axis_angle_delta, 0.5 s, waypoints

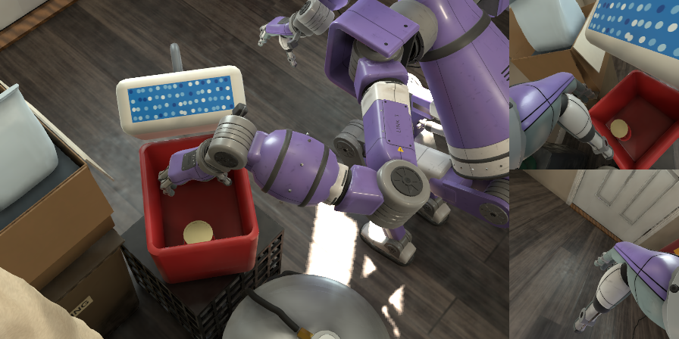R 507 65 483, 0 0 -100, 100 0 0, 96, tips 15 -12 123, 21 106 124, 4 106 125, -13 107 122. L 258 586 724, -3 -18 -98, -79 -59 13, 94, tips 15 8 124, 21 -101 126, 4 -101 125, -13 -102 122. Camera -227 946 1755, 35 -38 -86, -73 -68 0

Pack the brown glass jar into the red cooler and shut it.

right position: 0.0 0.0 0.0
left position: 3.2 -7.2 12.3; rotation: 0.37 -0.51 -0.78 25.8; gripper: 9.3; middle: 0.0 0.0 0.0; ring: 0.0 0.0 0.0
